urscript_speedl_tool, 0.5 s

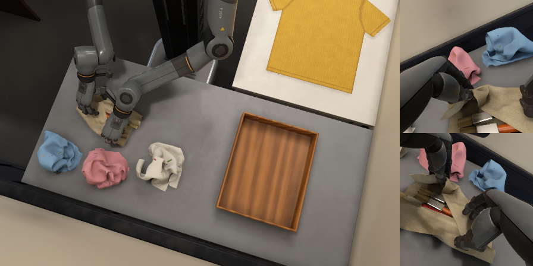R -401 1128 349, 16 99 -6, -51 3 -86, 49, tips 17 14 124, 27 80 125, 6 80 125, -16 80 121. L -353 1117 226, -34 94 -8, 28 18 94, 0, tips 16 -40 125, 24 -54 126, 6 -52 127, -13 -47 121. Base. Camera 1165, 0 98 20, 100 0 0

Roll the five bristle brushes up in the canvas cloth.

speedl(in_tool([-0.001, 0.001, 0.007, 0.02, 0.01, 0.00]), a=5) # right
rq_move(123) # right
set_thumb([0.000, 0.000, 0.000]) # right
set_index([0.000, 0.000, 0.000]) # right
set_middle([0.000, 0.000, 0.000]) # right
set_ring([0.000, 0.000, 0.000]) # right
speedl(in_tool([0.000, 0.000, 0.000, 0.00, 0.00, 0.00]), a=5) # left
rq_move(255) # left
set_thumb([0.000, 0.000, 0.000]) # left
set_index([0.000, 0.000, 0.000]) # left
set_middle([0.000, 0.000, 0.000]) # left
set_ring([0.000, 0.000, 0.000]) # left
set_base([0.000, 0.000, 0.000])
